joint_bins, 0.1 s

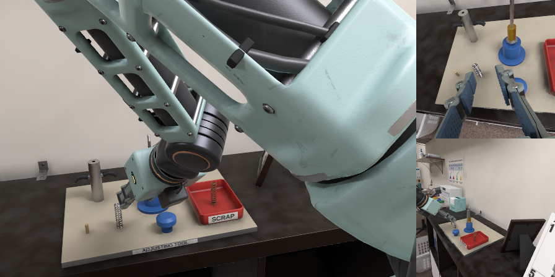R joints -68 47 -56 138 -29 -47 -127, 529 161 104, 72 23 -66, 31 -95 0, 37. Torso joints 321. Camera -97 190 466, 90 -22 -38, -25 -97 -1

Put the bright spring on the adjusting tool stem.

127 130 130 125 131 129 129 68 128
